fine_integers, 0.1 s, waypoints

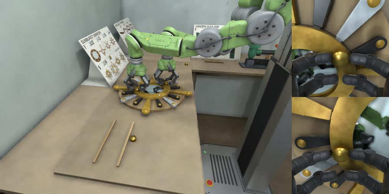R 469 -25 857, 2 -7 -100, 95 32 0, 26, tips 18 -22 131, 18 20 131, -18 12 129, -18 -13 129. L 603 71 857, -1 -7 -100, 100 -9 0, 25, tips 18 21 131, 18 -20 131, -18 -10 128, -18 11 127. Base. Camera 420 865 1304, 15 -84 -52, -98 -17 0
46941,-2469,85656,17980,25088,-694,2636,1814,-2231,13141,1842,2005,13145,-1842,1248,12893,-1842,-1330,12917,60337,7056,85680,22856,20846,-802,2499,1823,2056,13052,1842,-2043,13100,-1842,-1046,12751,-1842,1120,12710,0,0,0

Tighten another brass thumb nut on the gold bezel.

47489,-2231,85676,14015,27436,-486,2936,1813,-2252,13143,1842,2212,13039,-1842,1415,12894,-1842,-1590,12915,60853,7079,85688,19460,23956,-673,2974,1824,2211,13009,1842,-2326,13093,-1842,-1443,12801,-1842,1528,12760,30,20,2
